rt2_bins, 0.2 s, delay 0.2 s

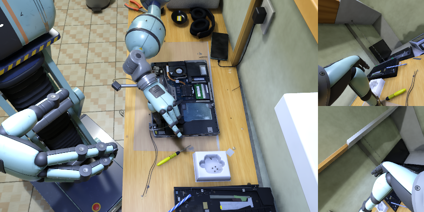R 506 -37 492, 7 94 -32, 99 -10 -8, 96, tips 15 -12 123, 21 106 124, 4 106 125, -13 107 122. L 481 199 125, 52 -9 -85, -83 16 -53, 71, tips 15 12 123, 15 -106 124, 6 -43 74, -10 -40 66. Camera 707 -103 814, -36 41 -84, 74 67 1

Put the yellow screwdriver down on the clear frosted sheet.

0 128 128 128 128 128 128 0 128 128 128 128 128 128 128 128 128 128 128 128 127 128 131 126 125 127 66 128 128 128 128 128 128 128 128 128 128 128 128
